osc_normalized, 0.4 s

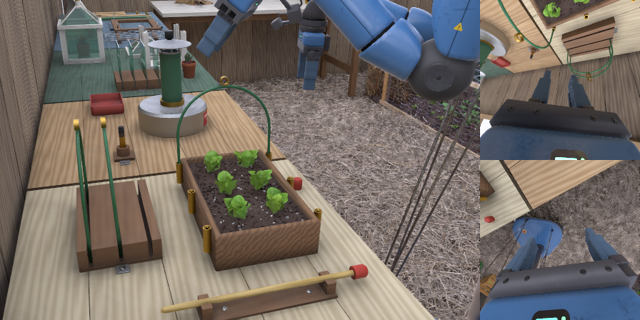R 407 -206 181, 5 1 -100, 34 -94 1, 94. L 515 192 339, 57 1 -82, -3 100 0, 36. Base. Camera 203 1004 522, 27 -86 -43, -95 -30 1

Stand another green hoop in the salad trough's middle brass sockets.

[0.000, 0.000, 0.000, 0.000, 0.000, 0.000, -1.00, 0.221, 0.353, -0.070, 0.002, 0.007, -0.453, 0.24, 0.000, 0.000, 0.000]
